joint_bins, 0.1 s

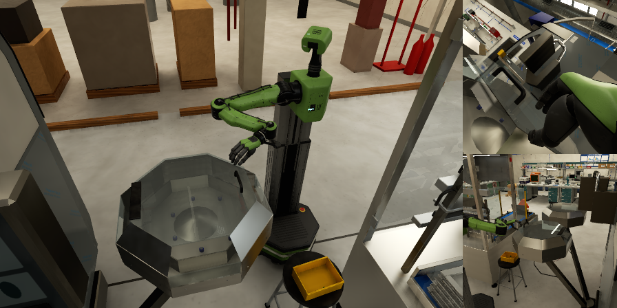R joints -12 85 139 -109 88, 408 -493 1260, 24 -64 -73, 48 -58 66, 38, tips 14 21 124, 21 73 126, 4 74 126, -12 74 121. Torso joints 855. Camera 1380 -743 2072, -78 18 -61, 22 97 0

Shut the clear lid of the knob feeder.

130 126 130 128 126 93 128 128 128 128 128 128 128 128 128 128 128 128 128
